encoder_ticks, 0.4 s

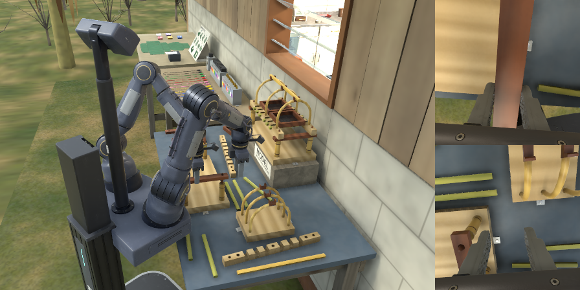R joints -26 17 -24 111 -16 55 42, 402 -220 241, 0 0 -100, -50 -87 0, 41. L joints -40 42 10 112 -28 46 42, 301 -63 170, -1 0 -100, -50 -87 0, 29. Torso joints 573. Base. Camera -550 -1073 1093, 60 62 -50, 72 -69 1
1754,2240,1772,3313,1864,2676,2522,41,1590,2525,2166,3322,1729,2574,2527,29,573,0,0,2048

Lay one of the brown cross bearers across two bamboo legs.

1754,2240,1772,3313,1864,2676,2522,41,1588,2540,2158,3328,1720,2553,2534,1,573,0,0,2048
